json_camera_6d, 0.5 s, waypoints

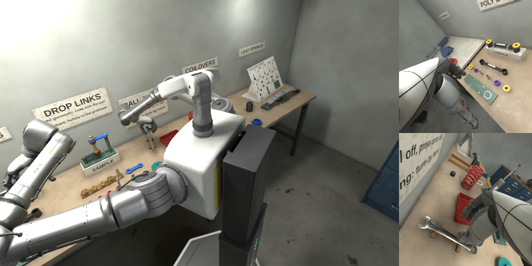R -333 -9 1510, 7 77 64, 92 -30 25, 34, tips 14 25 134, 25 76 135, 7 75 135, -11 43 71. L -612 180 843, 5 80 59, 95 -22 22, 104, tips 9 10 133, 25 -112 135, 6 -113 135, -11 -113 131. Base. Camera 987, -5 -80 -60
{"right": {"position": [-0.333, -0.009, 1.510], "rotation": [-0.380, -0.569, 0.730, 0.922, -0.296, 0.249], "gripper": 0.034, "thumb": [0.014, 0.025, 0.134], "index": [0.025, 0.076, 0.135], "middle": [0.007, 0.075, 0.135], "ring": [-0.011, 0.043, 0.071]}, "left": {"position": [-0.612, 0.180, 0.843], "rotation": [-0.310, -0.553, 0.774, 0.950, -0.220, 0.223], "gripper": 0.104, "thumb": [0.009, 0.010, 0.133], "index": [0.025, -0.112, 0.135], "middle": [0.006, -0.113, 0.135], "ring": [-0.011, -0.113, 0.131]}, "base": [0.000, 0.000, 0.000]}

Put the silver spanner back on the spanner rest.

{"done": true}
